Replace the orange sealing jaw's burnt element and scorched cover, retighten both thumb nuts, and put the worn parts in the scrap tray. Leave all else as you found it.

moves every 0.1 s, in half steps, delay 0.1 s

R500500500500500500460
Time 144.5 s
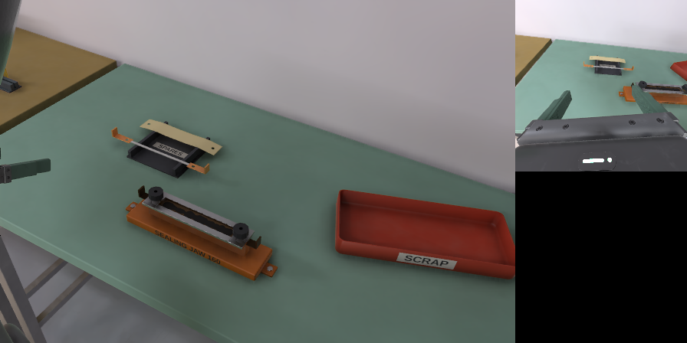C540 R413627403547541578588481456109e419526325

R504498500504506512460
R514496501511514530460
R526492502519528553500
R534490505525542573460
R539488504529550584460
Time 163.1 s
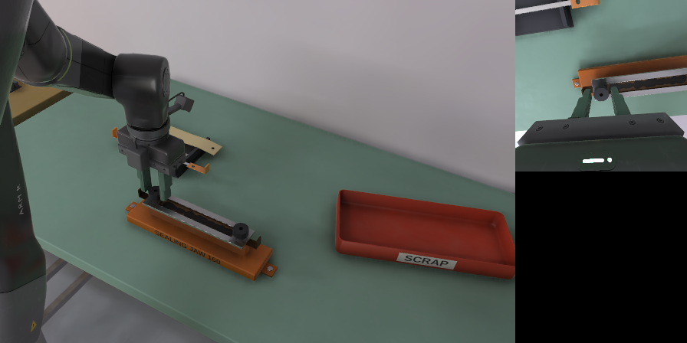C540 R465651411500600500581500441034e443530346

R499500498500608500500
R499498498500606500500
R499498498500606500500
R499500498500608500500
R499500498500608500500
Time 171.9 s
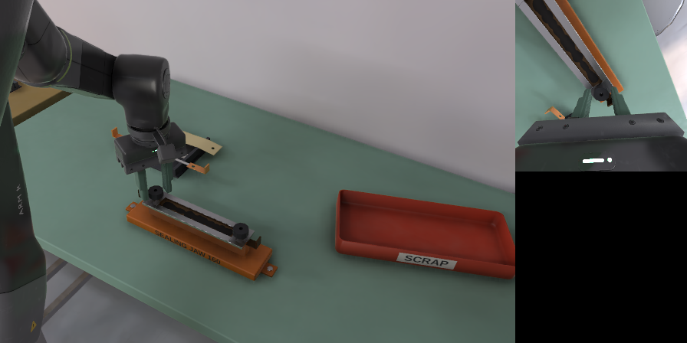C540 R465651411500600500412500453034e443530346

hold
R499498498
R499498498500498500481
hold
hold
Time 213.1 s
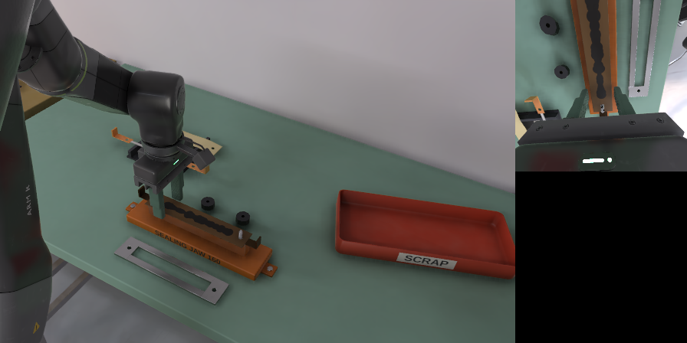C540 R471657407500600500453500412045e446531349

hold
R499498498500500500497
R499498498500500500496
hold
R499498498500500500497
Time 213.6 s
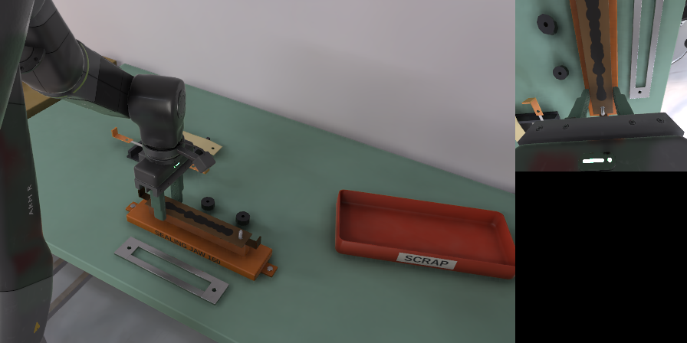C540 R471658407500600500453500412041e446532349

hold
R499498498500500500497
hold
R499498498502500499497
hold
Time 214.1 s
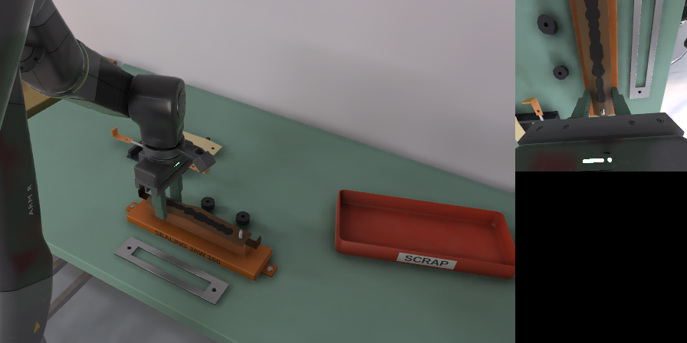C540 R471658407500600500453500412035e446532349

R499500498500500500497
R499500498
hold
hold
hold
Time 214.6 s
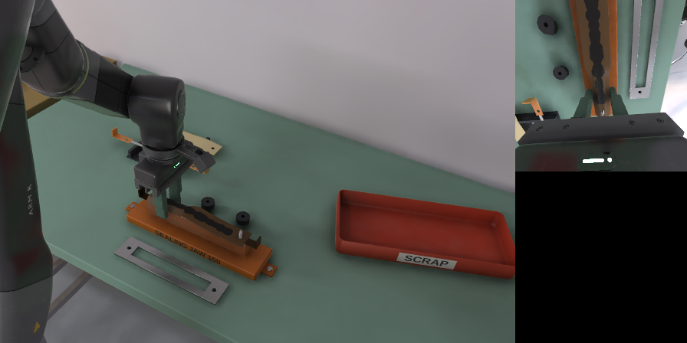C540 R471658407500600500453500412029e446532349

R499488498
R499476498499500498500
R503470496497500495500
R504470495495500491500
R506472494491500482500
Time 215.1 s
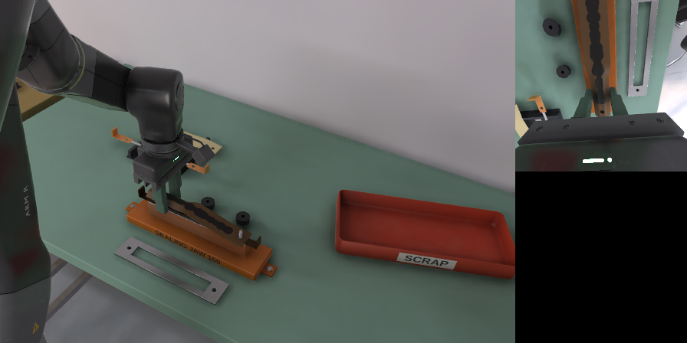C540 R471654407502600499453500412029e445530347

R510476493485500472500
R510478493483500468500
R511480492482500466500
R511480492482500466500
R511476492484500470500
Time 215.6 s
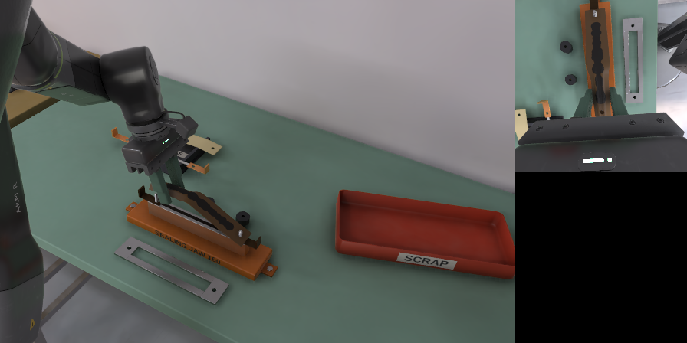C540 R474648405526596486453500412029e441530347

R513460491490500481500
R515448490494500489500
R513448491497500495500
R510458493
R506474494
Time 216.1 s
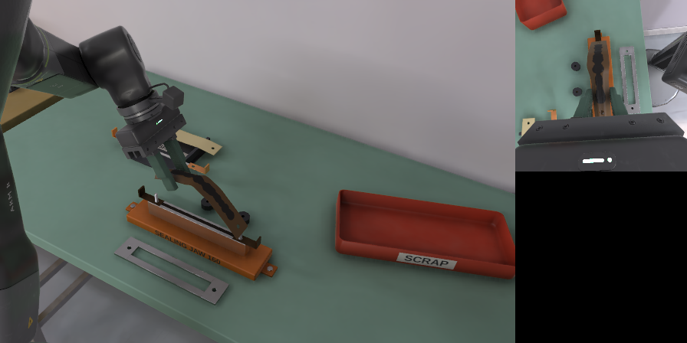C540 R478637404541588478453500412029e439530345

hold
hold
hold
hold
hold
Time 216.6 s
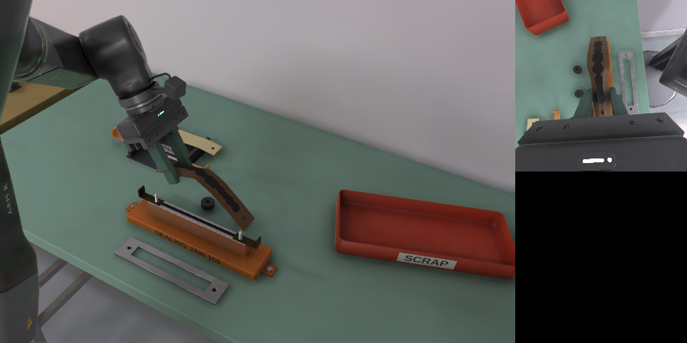C540 R478634403541588478453500412029e440529343

R518498500
R541496501502496499500
R572492503504492500500
R597488503506490499500
R609488505508490498500
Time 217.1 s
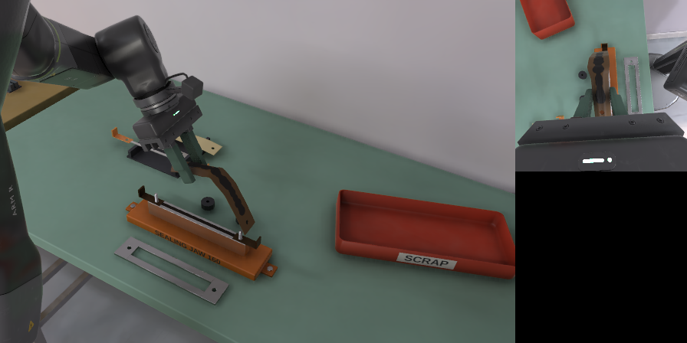C540 R487633404542589481456501410029e442529343

R610490507508490498500
R609490505505490497500
R609490505505490497500
R610490507507488496500
R610492507507488496500
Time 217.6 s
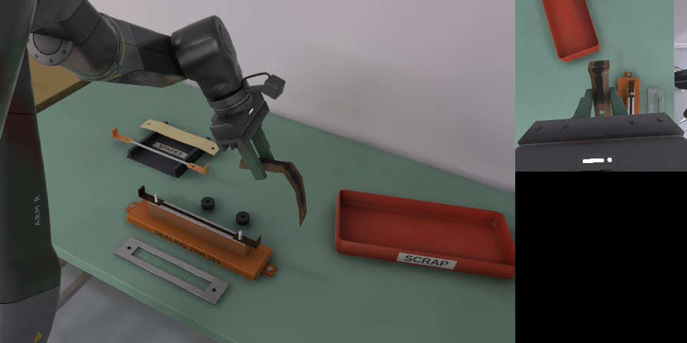C540 R517631406544589489464507407029e453530344

R609494505507490496500
R609498505507490496500
R610500507507490496500
R610500507507490496500
R610500507507488496500
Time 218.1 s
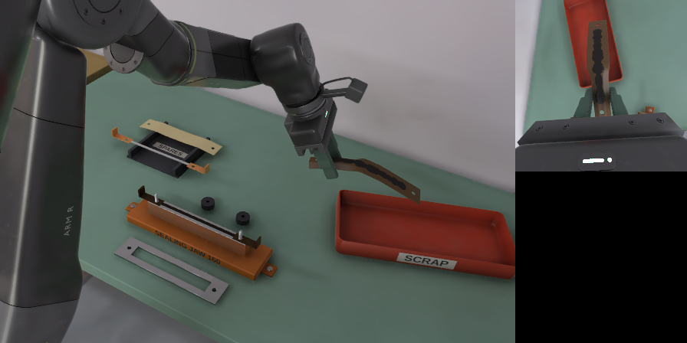C540 R548630408546589499473513405029e466535349

R609504505507488496500
R606510507507490496500
R596520506507492496500
R571544505505492497500
R544566502
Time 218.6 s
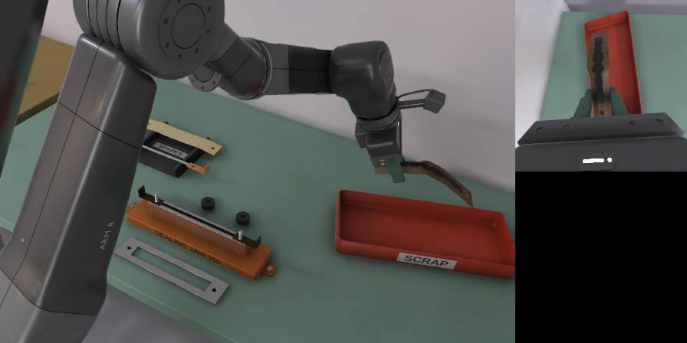C540 R577633410548587509483520403029e482543354

R519580501502498504500
R500582500501498506500
R491570500503496510500
R487554500503496514500
R485546501504496520500
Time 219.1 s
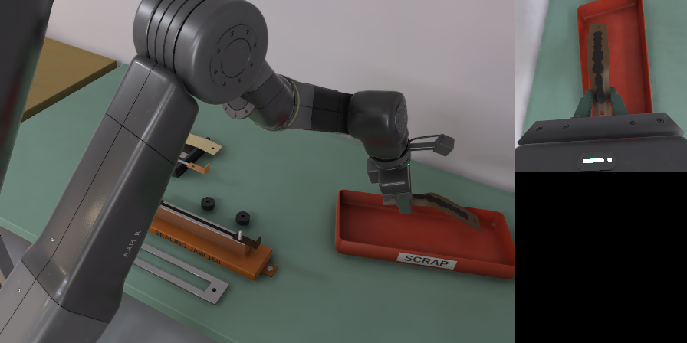C540 R582653411543589513485521403029e492552359

R481544503503496523500
R483540502503496523500
R483532502503496519516
R489516501503498510500
R496502500
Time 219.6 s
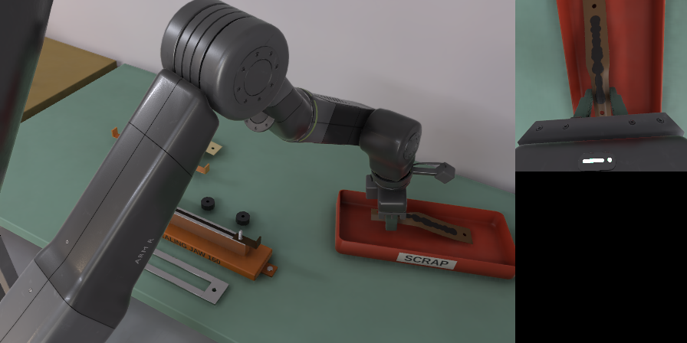C540 R578665411525595516485521403029e497558361

hold
hold
hold
hold
hold
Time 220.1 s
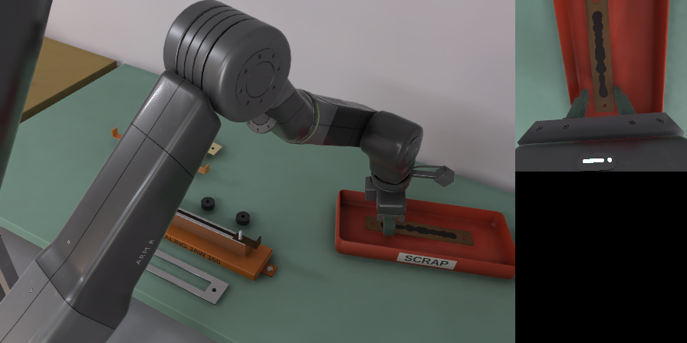C540 R578665412524596517485521403045e498558361

hold
R499482498
R499462498
R497438499
R494420497500500500483
